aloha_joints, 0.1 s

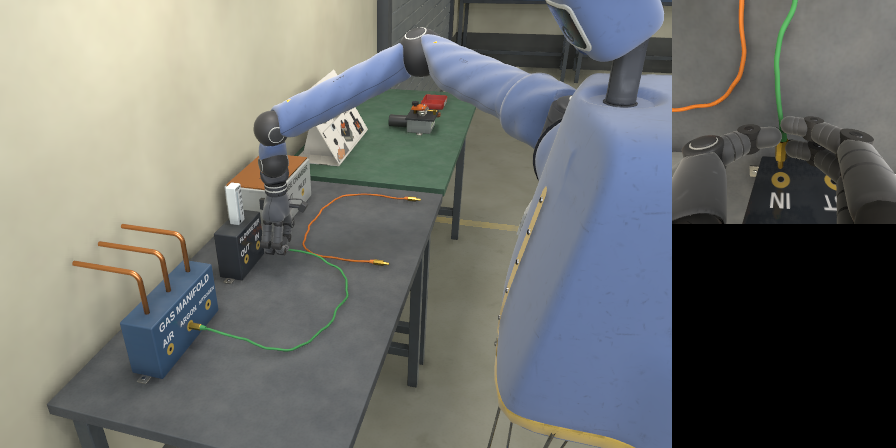R joints 101 52 -120 93 -68 5 41, 785 -452 48, 0 0 -100, 1 100 0, 1, tips 0 -15 159, 15 5 161, -15 13 160. Torso joints 758. Base. Camera 181 858 900, 28 -83 -48, -95 -30 -3
[1.756, 0.905, -2.088, 1.625, -1.195, 0.082, 0.720, 0.01, 0.000, -0.015, 0.159, 0.015, 0.005, 0.161, -0.015, 0.013, 0.160, 0.758, 0.000, 0.000, 0.000]

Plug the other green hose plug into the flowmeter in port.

[1.751, 0.900, -2.084, 1.614, -1.188, 0.081, 0.716, 0.00, 0.000, -0.002, 0.151, 0.015, -0.005, 0.154, -0.015, 0.002, 0.155, 0.758, 0.000, 0.000, 0.000]
